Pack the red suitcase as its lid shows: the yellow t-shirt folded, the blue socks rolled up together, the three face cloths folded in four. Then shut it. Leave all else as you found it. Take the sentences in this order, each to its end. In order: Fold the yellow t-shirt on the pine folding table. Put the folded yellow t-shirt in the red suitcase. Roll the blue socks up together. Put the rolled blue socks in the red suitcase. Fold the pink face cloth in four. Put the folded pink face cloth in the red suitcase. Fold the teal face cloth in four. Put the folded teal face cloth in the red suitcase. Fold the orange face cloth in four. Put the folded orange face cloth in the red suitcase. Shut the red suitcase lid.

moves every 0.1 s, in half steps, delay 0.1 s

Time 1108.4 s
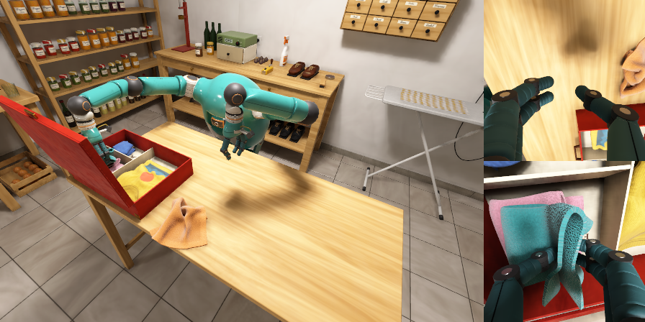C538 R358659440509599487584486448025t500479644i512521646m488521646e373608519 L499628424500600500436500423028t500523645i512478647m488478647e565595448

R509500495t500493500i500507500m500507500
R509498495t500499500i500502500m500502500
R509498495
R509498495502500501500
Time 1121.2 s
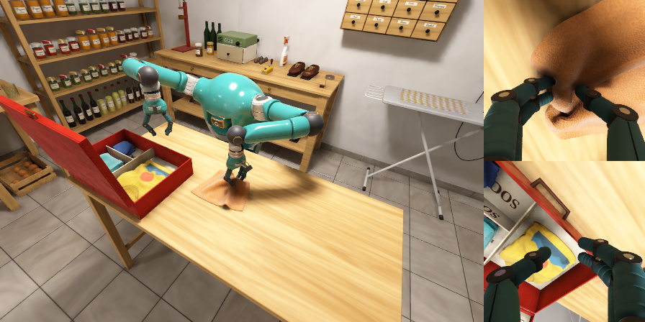C538 R418634461503600494594500535035t500473645i512526646m488526647e376587526 L503669431502600502427503432028t500523645i512478646m488478646e574606449

L520500527500504500500t500501500
L516502518500504500500
L509502509
hold
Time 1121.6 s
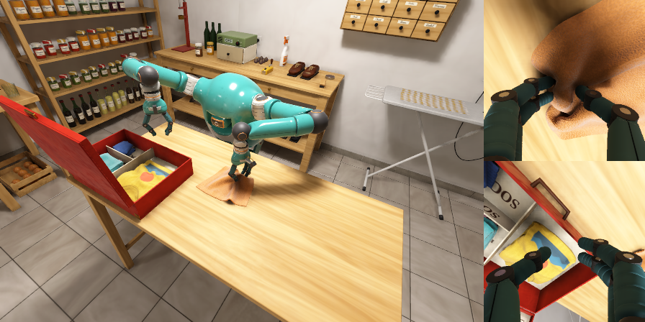C538 R418634461503600494594500535035t500473645i512526646m488526647e376587526 L508669437503600502425503434029t500524646i512478646m488478646e579606452

Lt500499500m500499501
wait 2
L507500503
L516500508500502500500
L524502511500504500500
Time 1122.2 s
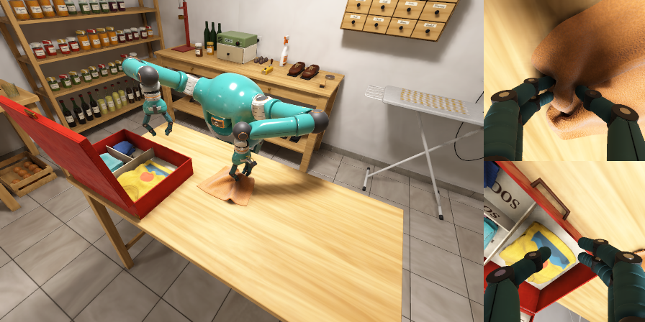C538 R418634461503600494594500535035t500473645i512526646m488526647e376587526 L508669438503600502424504435028t500523646i512478646m488478647e580606452

L525502512500504500500i500499501m500499500
L524502509
L516500508500502500500i500499501
L509500504
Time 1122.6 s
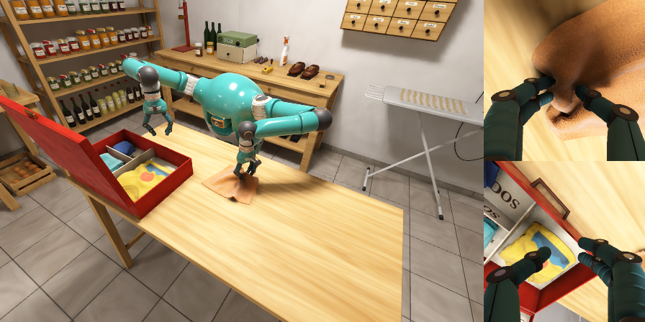C538 R418634461503600494594500535035t500473645i512526646m488526647e376587526 L514669440503600502423504436028t500523646i512478647m488478647e584605456

Lm500499500
Li500499500
hold
L500498500t500501500i500498500m500498500
L500476500498498504500
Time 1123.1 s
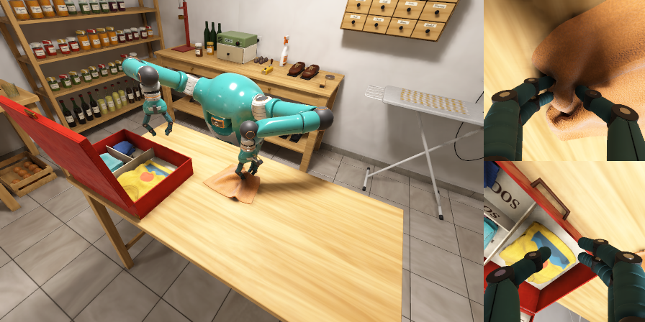C538 R418634461503600494594500535035t500473645i512526646m488526647e376587526 L515669441503600502423504437029t500523646i512478647m488478647e585605457

L501454498497496505500i500498500
L503446495496488503500i500500499
L501450483497480501500m500501500
L502460461499474502500i500501500
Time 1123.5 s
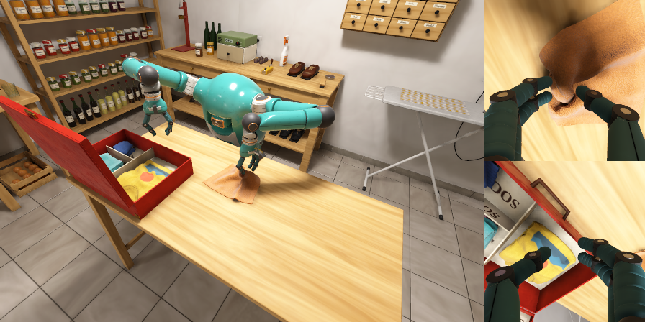C538 R418634462503600494594500535035t500473645i512526646m488526647e376587526 L515660440501600500427500432031t500524646i512476647m488476647e587603459

L505470443500472500500
L508480435500470500500
L507490437500468500500
L507498442498468499500
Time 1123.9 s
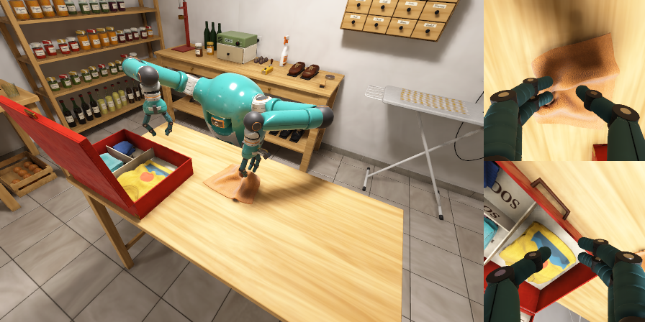C538 R418634461503600494594500535035t500473645i512526646m488526647e376587526 L516654428500600500443500418030t500524646i512477647m488477647e585603458

L506502445498468499500
L506504450500470500500e485498489
L504504453500470500500
L502504461498476499500
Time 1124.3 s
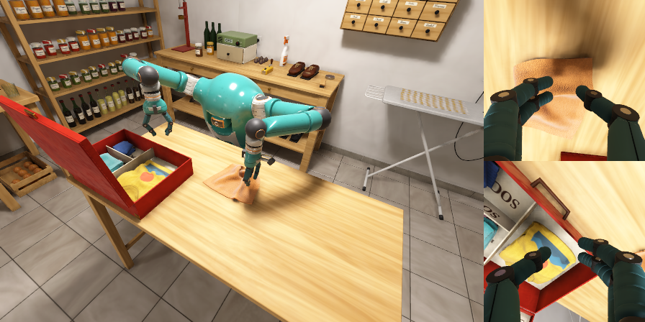C538 R418634461503600494594500535035t500473645i512526646m488526647e376587526 L518655416500600501464501407030t500524646i512477647m488477647e582604455

L504506473498482499500
L501504487
hold
hold
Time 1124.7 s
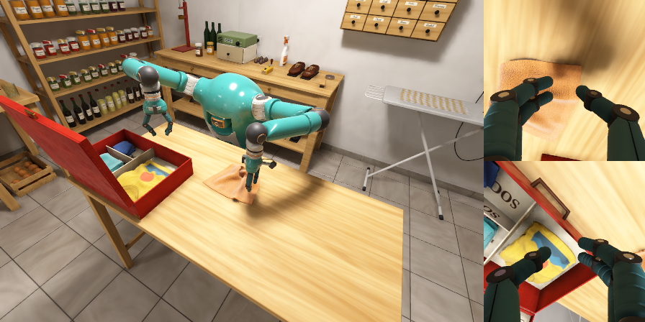C538 R418634461503600494594500535035t500473645i512526646m488526647e376587526 L518655412500600500474500403030t500524646i512477647m488477647e580604453

L500500500500500500500
L499500502
L496500503 B500502500
L495500502 B500503500
L495500502 B500504500
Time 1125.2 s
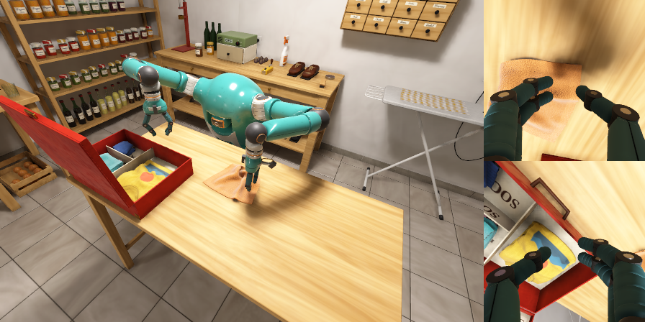C538 R418634461503600494594500535035t500473645i512526646m488526647e376587526 L518655412500600500474500403030t500524646i512477647m488477647e580604453

L491500505 B500505500
L488500508 B500506500
L488500508 B500507500
L486500507 B500508500
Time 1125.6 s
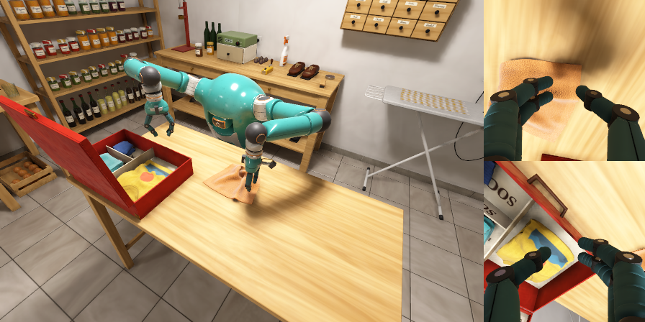C538 R420634460503600494594500535035t500473645i512526646m488526647e378587525 L518655412500600500474500403030t500524646i512477647m488477647e581604451

L483500508 B500509500
L482500509 B500510500
L482500511 B500511500
L479500512 B500512500
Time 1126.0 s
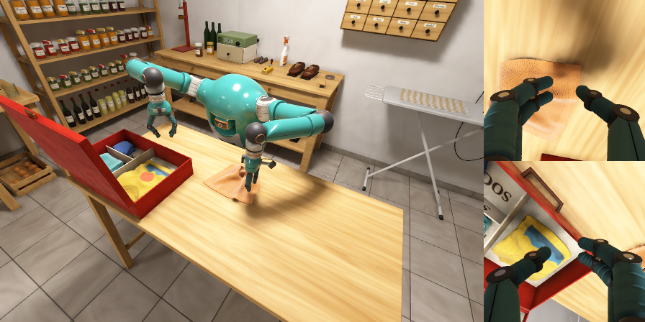C538 R424634458503600494594500535035t500473645i512526646m488526647e381587523 L518655412500600500474500403030t500524646i512477647m488477647e582604448

L476500513 B500513500
L476500513 B500514500
L476500513 B500514500
L475500515 B499514500
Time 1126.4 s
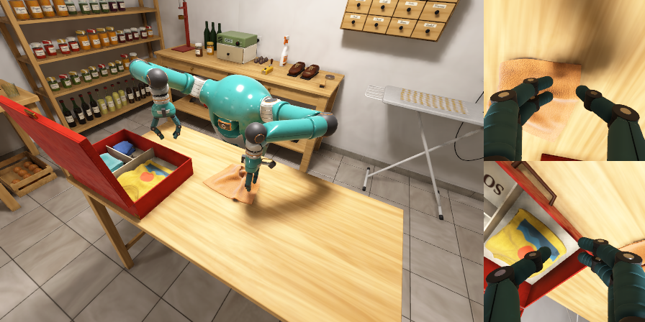C538 R430634455503600494594500535035t500473645i512526646m488526647e387587520 L518655412500600500474500403030t500524646i512477647m488477647e585604442

L473500516 B499515500
L473500516 B500516500
L471500515 B500517500
L471502515e482494492 B500517500
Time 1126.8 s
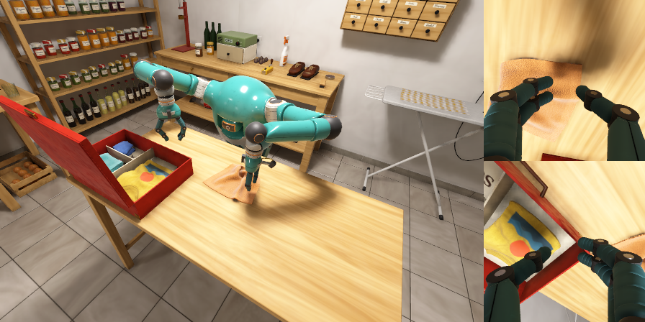C538 R435634452503600494594500535035t500473645i512526646m488526647e391587518 L518655412500600500474500403030t500524646i512477647m488477647e587604439

L470500517e477490492 B500517500
L469498519 B500517500
L468500516 B500517500
L469500514 B500517500
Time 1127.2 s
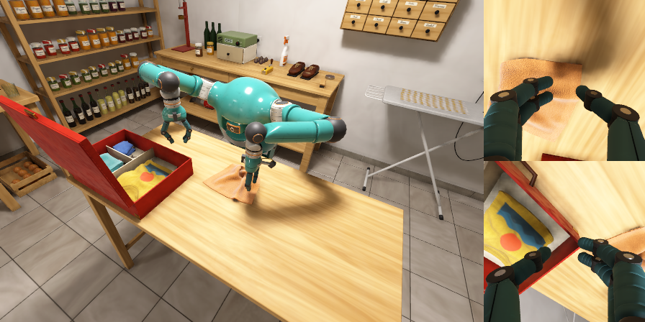C538 R441634449503600494594500535035t500473645i512526646m488526647e398587514 L517655412500600500474500403030t500524646i512477647m488477647e589603433

L470500517 B500517500
L470500517 B500517500
L470500517 B500517500
L471500515 B499517500
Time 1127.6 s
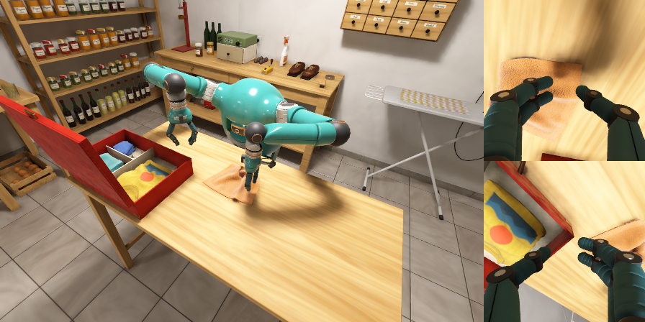C538 R448634445503600494594500535035t500473645i512526646m488526647e404587510 L517655412500600500474500403030t500524646i512477647m488477647e590603427

L470500517 B499517500
L473500516 B500516500
L473500516 B500515500
L472500513 B500515501
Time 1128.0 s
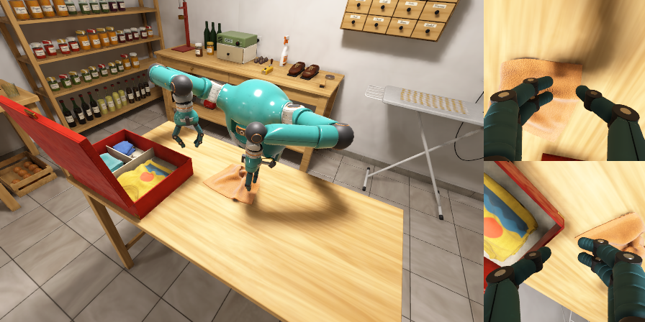C538 R454634442503600494594500535035t500473645i512526646m488526647e411587507 L518655412500600500474500403030t500524646i512477647m488477647e591602422

L474500514 B500515500
L476500513 B500514500
L476500513 B500513500
L477500511 B500512500
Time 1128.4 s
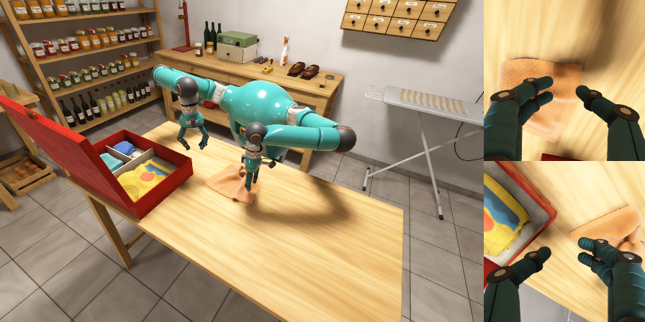C538 R460634439503600494594500535035t500473645i512526646m488526647e416587504 L517655412500600500474500403030t500524646i512477647m488477647e592602417

L480500510 B500512500
L482500509 B500511500
L484500510 B500510500
L484500510 B500509500
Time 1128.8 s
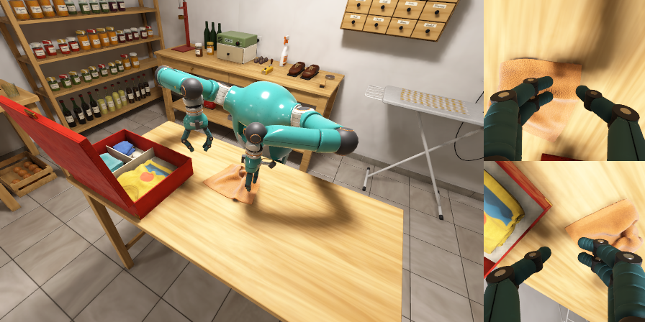C538 R464634436503600494594500535035t500473645i512526646m488526647e421587501 L518655412500600500474500403030t500524646i512477647m488477647e592602414

L485500508 B500508500
L488500508 B500507500
L491500505 B500505500
L491500505 B500504500
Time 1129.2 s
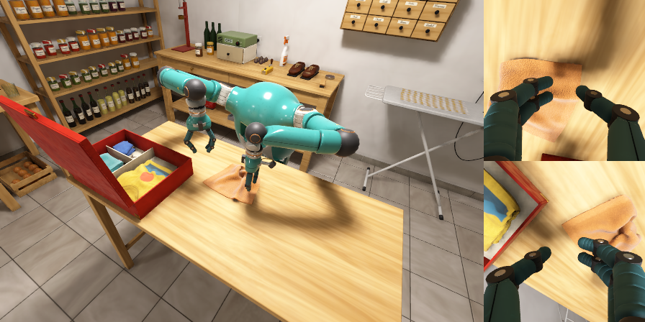C538 R467634434503600494594500535035t500473645i512526646m488526647e424587499 L518655412500600500474500403030t500524646i512477647m488477647e592602411

L492500503 B500504500
L495500502
hold
hold
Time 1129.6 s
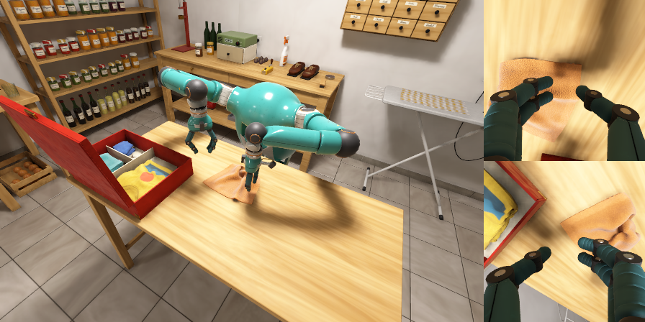C538 R468634434503600494594500535035t500473645i512526646m488526647e425587499 L517655412500600500474500403030t500524646i512477647m488477647e592602411

hold
hold
hold
R504506495502494501500t500501500m500497499 L497504496t500502500i500498500m500498500
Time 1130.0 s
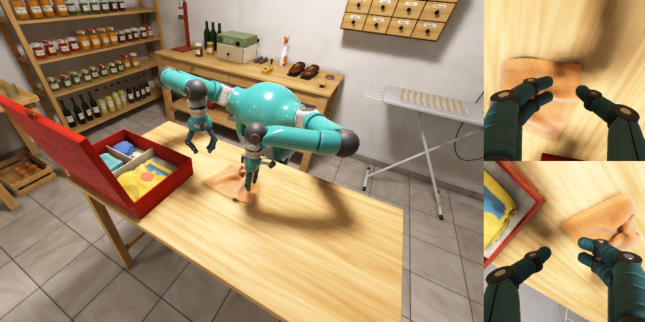C538 R468634434503600494594500535035t500473645i512526646m488526647e425587499 L517655412500600500474500403030t500524646i512477647m488477647e592602411

R507514490504486500500t500505499i500497499m500494498 L495510491503500499500
R511524485504478500500t500501500i500499500m500498499 L492514488t500501500i500499500
R512534484506474501500t500504499i500496499m500496499 L492516485503498499500
R511540485506474501500t500498501i500500501m500502501 L491518487503498499500
